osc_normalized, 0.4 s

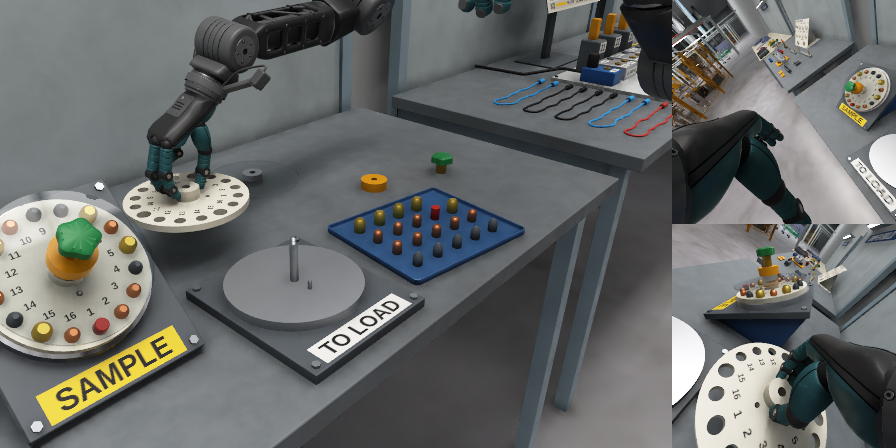R 562 -369 119, 0 -1 -100, 100 -4 0, 31, tips 15 23 124, 24 69 125, 6 68 125, -10 42 56. L 499 94 436, 0 0 -100, -100 0 0, 96, tips 15 12 123, 21 -106 124, 4 -106 125, -13 -107 122. Base. Camera 1038 378 507, -65 -60 -47, -68 73 1

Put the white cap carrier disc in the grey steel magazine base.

[-0.059, 0.452, 0.102, 0.002, -0.002, -0.432, 0.66, 0.000, 0.000, 0.000, 0.000, 0.000, 0.000, 0.000, 0.000, 0.000, 0.000, 0.000, 0.000, 0.000, 0.000, 0.000, 0.000, 0.000, 0.000, -1.00, 0.000, 0.000, 0.000, 0.000, 0.000, 0.000, 0.000, 0.000, 0.000, 0.000, 0.000, 0.000, 0.000, 0.000, 0.000]
